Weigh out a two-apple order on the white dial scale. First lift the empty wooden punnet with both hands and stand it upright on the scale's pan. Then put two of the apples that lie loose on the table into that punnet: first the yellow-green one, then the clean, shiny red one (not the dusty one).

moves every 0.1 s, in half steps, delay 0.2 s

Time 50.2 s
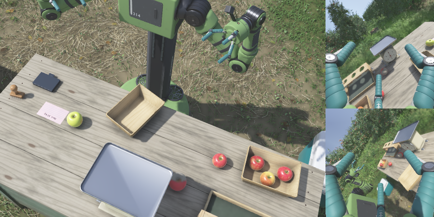C558 R434703484552507415419536453102e389767544 L562713444428507431431503572102e609779488

hold
R500506494502500500500 L497514492
R499514486504500498500 L493538480
R496526474508498497500 L489568463500500498500
R495538462512498495500 L486596443502500496500
R495550452518498495500 L485612427501498492500
R498560446520498493500 L486620415503498488500
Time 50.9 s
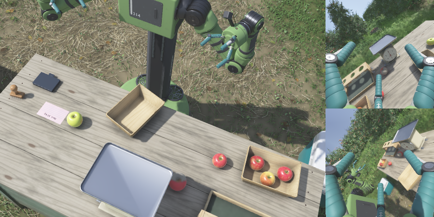C558 R433706481553509416420538454102e390768544 L561721440428507431431504572102e603786491

R500568442522498492500 L487618405505496484500
R502570444522496492500 L491614394506494477500
R504574444522496492500 L490604384508492471500
R506574445522496492500 L487596377509490463500
R510576447522498492500 L481580377511490457500
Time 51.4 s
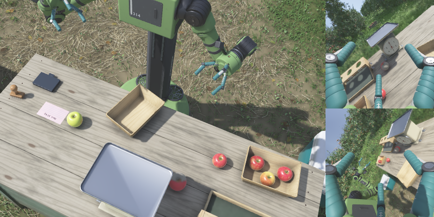C558 R433718471555518419423548458102e393773543 L558743422431517430430509571102e594795495

R512576449522498494500e519526489 L474566382511488453500
R515578451522498494500 L465550394512488449500
R517578453520498495490 L456538411512486449490
R519580457520496493500 L445528430512486447500
R521578458520498493486 L434522448510486449488e517414405
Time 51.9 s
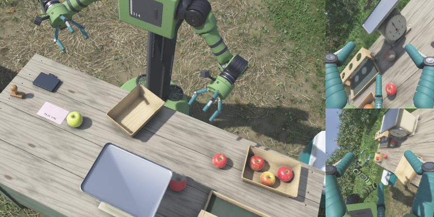C558 R436733461558526423426557464098e397778541 L552756400444541428431525568097e600786484

R523580460520498493500 L426518467510488449500e499416400
R525580460520498495493 L419516484510488449492e475424396
R525580462520496495500 L412516502510486449500e446436391
R528580464520496495493 L407518521510486449493e420448393
R528580464520498493500 L400520539510486449500e405448396
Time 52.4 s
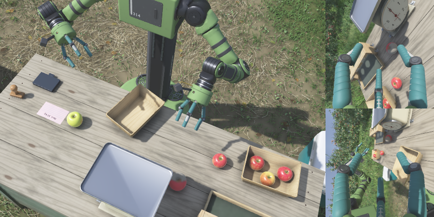C558 R440748453561533428430565470078e401782540 L537761393467562429437542566078e599771465

R530580466520498493492 L396524557512488449492e395442401
R526574468518498495500 L402526567511490453500e394438413
R524566474516498495500 L415526568509492459500e415422426
R520556477514498497500 L428526567507494463500e435396436
R521552479512498495493 L439530568508494467493e442370444
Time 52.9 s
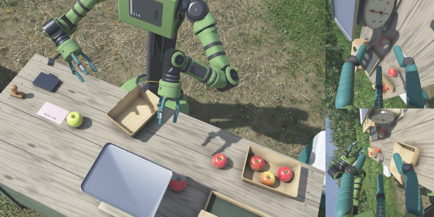C558 R445763446564539433433571478063e405786537 L518765403495573432448556565063e580760446

R523554478512498495500 L443536578508494467500e430356451
R522560476514498495493e516512495 L446542586510492467493e409358460
R524568474518498495500e523514482 L449548600510492465500e382370472
R526574470520498495500 L454554609509490463500e359386486
R528576468520498495497 L460560621509490463500e348414499
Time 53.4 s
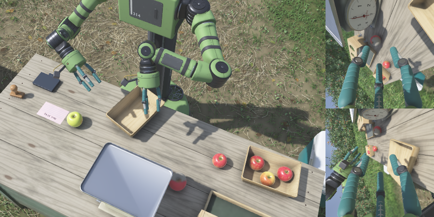C558 R450774441566543438436575483048e409789535 L505772419513576436458563566049e565736437

R530578468520498495500 L471564626507490463500e344440511
R530578468520498493500 L481568632508492467500e345460525
R530580468520496493500 L491572633506492470497e350474535
R530576468520496493500 L501576632506494474500e359478544
R528570470520498495500 L513580629506494477500e365482553
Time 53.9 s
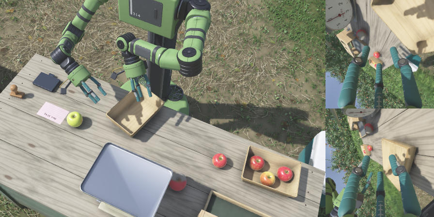C558 R455789435569547445440579492045e415791530 L499785443534573441470568567047e535723439

R526562474516498495500 L522582621507494481500e372482563
R523552478514500497500 L532578608505494486500e384484568
R517540485510500497500 L534570584e412496556
R513530489 L532558558
R509520491504500500500 L522540533502498498500
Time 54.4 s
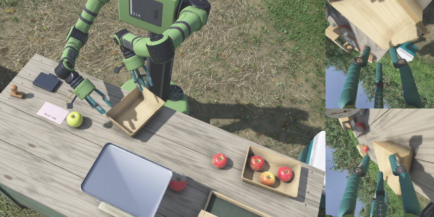C558 R460801430572550452443582500045e419792525 L503800465545569444477570568046e511720451

hold
hold
L500504502502500500500
hold
L500500500
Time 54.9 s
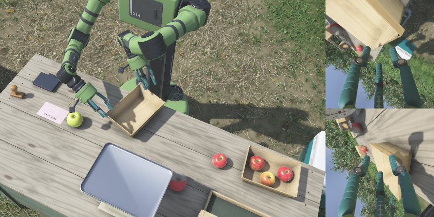C558 R461804429572551453443582501045e420792524 L506805469546569445477570568046e507722453

hold
R508516495 L505514492
R519534491 L513534481
R531554486 L520554471
R539564483500498500500 L526562464
R537560483 L526558466
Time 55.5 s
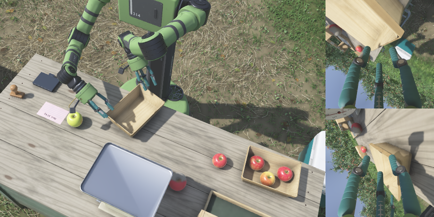C558 R462806428572551453443582501045e422793523 L507807468547570445477569568046e508725452

R533548488 L520548473
R519530491 L515532483
R512516497
R504508498 L504506496
R502502500500500500460 L500502498500500500460
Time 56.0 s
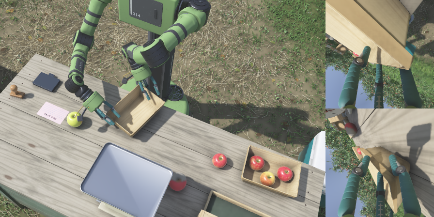C558 R469816426572551453443582501045e427794522 L511817462547569445477569568046e510730450

R500500500500500500460 L500500500502500500460
R500500500500500500460 L500500500502500500460
L500500500500500500471
hold
L500500500
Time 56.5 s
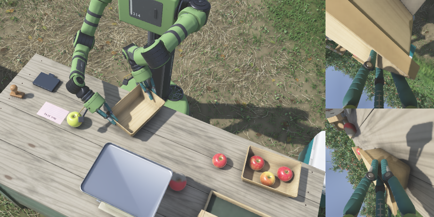C558 R469816425572551453443582501007e427794522 L511817462546570445477569569007e511730450

hold
hold
R498482498500502500500 L500480496502502500500
R492460497500506500500 L499460488502504500500
R481428491498514500500 L498428472502512500500
R473404488498520500500 L497406456500520500500
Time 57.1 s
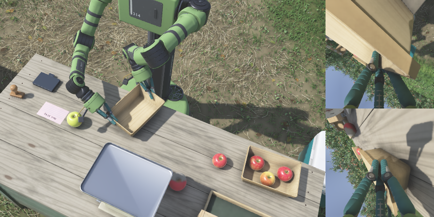C558 R469815425572551453443582502006e426794522 L511816462546570445477569568006e511728449

R465388482498528500500e480488497 L498390438500528498500
R460380477498532500500 L497382424500532498500
R460380475498536500500 L496380414500536498500
R462380473498538500500 L498380408500536498500
R466382470498538500500 L497384404500536498500e627392509
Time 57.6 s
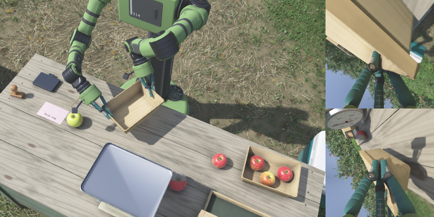C558 R463797422564551443444582510006e422791521 L510798452536570438488569571006e523708447

R470384468498538500500 L499386400500536498500e637404516
R476388466498538500500 L501388396500536498500e644420522
R479390463498538500500 L503392394500538498500e650444522
R485396461500538500500 L504396389500538498500e655478513
R491402457500538500500 L504402385500538498500e655512507
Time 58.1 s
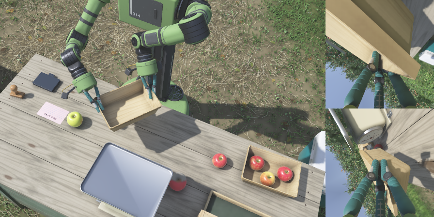C558 R457775417548551428448582524006e421785513 L510776433520570431506569572006e550690449

R497410452498538500500 L508410379500536498500e645534504
R502418448498538500500 L509418373500536498500
R508428443498538502500 L511428367500538498500e605546507
R514436439498538502500 L512438363500538498500e584550504
R519450432498538502500e538442441 L514452359500538498500
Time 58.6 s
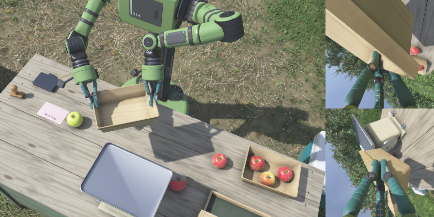C558 R455757408528551419456582536006e425776501 L511758411502570429524569568006e577695451

R523462428498538500500e526434446 L514464355498536498500
R525476424498536500500e519426451 L512478353498536498500
R525488422500536502500e519420455 L508488351498536498500
R522498418500534502500e525418456 L504498351498534498500
R524506416500534502500e537414455 L502506350498534498500
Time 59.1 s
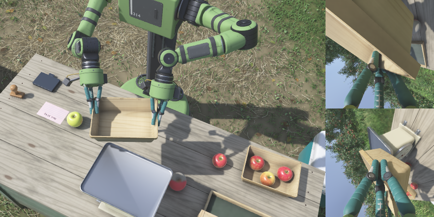C558 R459748395506551414467582546006e431763490 L513749383484570431540569560006e586703450

R522514414500534502500e549412456 L498512350498534498500
R522518412500534500500e565410459 L494516352498532498500
R519520421500530502500e576416465 L491518364496530498500
R515520429500526502500e586424470 L488518381496526498500
R510518441502522502500e589430480 L487518403496520498500
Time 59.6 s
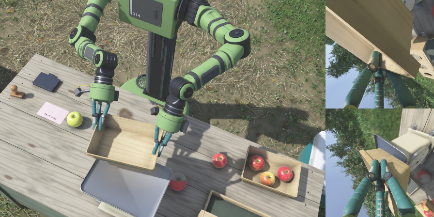C558 R463749378487550415478583552006e440747482 L514750354468571437553568550006e576711443

R507514453502518502500e587438486 L487516423496516498500
R502510470502514502500 L488514449
L490510471498506500500
R498506496502504500500
R498502500
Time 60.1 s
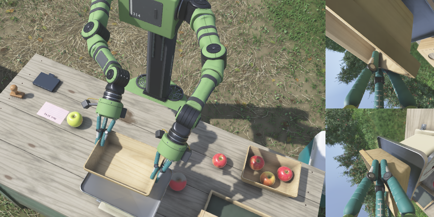C558 R466752368475550417485583554006e454736479 L513753338460570441559569542006e558720437

L496500498498500498500
hold
hold
hold
L498500498
L496500498
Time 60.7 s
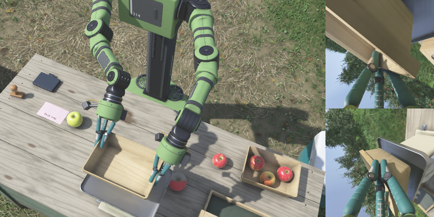C558 R465752367475550417486583554006e455736479 L512753337460570441559569542006e555720437

hold
hold
R502502500 L498502496
R504512496 L497512492
R504524494e516492497 L497524490
R503534492e514494501 L497534488
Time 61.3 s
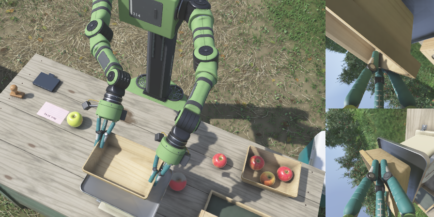C558 R465752367475550417486583554006e455736479 L512754337460570441560569541006e554721437

R502538494e508498499 L497538490
R502536498e506504498 L496536494
R502530500502500500534e502500500 L496530496498500498534
Re504502500 L498518498
hold
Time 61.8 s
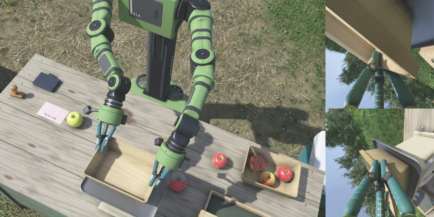C558 R465759366474550417486583555008e456736479 L512760335460570441560569541007e553724436

hold
L502502500
hold
hold
hold
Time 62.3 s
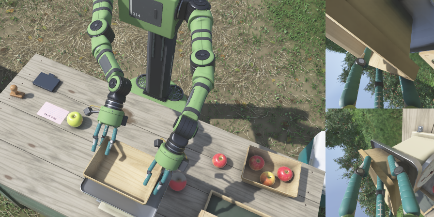C558 R466760366474551418486582555040e457736479 L512761335460570441560569541040e553725436

hold
hold
hold
L502500500
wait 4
R505482516e468492500 L511480515
R510462535e436478502 L522460533
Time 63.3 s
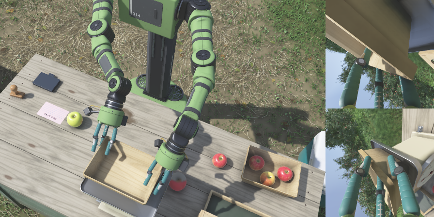C558 R466760366474551418486582555040e457736479 L512761335460570441560569541040e553725436

R519436565e410464504 L540430557
R524422587e407458511 L550416579
R517422599e409456514 L543418593502498504500
R503430600500502502500e417466518 L525434601506496506500
R471450600502504500500 L494464611513492509500
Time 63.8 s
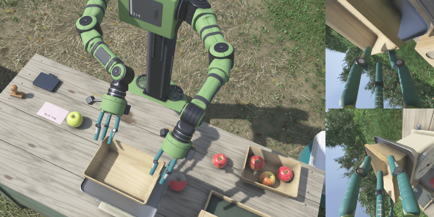C558 R469749377475550417486583555040e442731480 L519750345460570440560569541040e574715441

R437472603502506500500 L462492621519488511540
R409490603502508500500 L437518627523486514540
R393502604500508500500 L419534628525484514540
R387508604500508500500 L410546623525484516540
R387510604500508500500e383512574 L406554617525484516518e488486499
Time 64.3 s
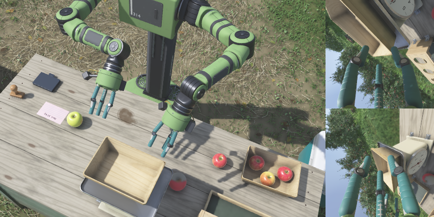C558 R458743397472550418487582555040e422729487 L513747367459573445551568552076e586710447

R387510604502510500500e393508580 L403564609525484516500
R387508604502510500500e400504587 L401568605525486514500
R387508606502510500500 L399572599523486514500
R389506606500510500500 L397574597523486514500
R397506601500510500500 L396578593523486514500
